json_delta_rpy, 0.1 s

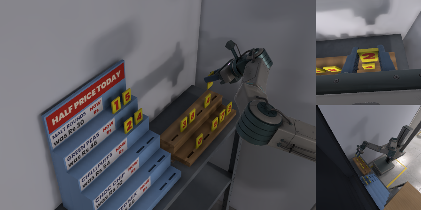R 708 -62 204, 77 10 -63, 13 -99 -1, 35. Camera 1 970 1121, 52 -55 -65, -72 -69 0

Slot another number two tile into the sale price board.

{"arm": {"position": {"x": -2.6, "y": 23.2, "z": 2.1}, "grip": 0.00}}
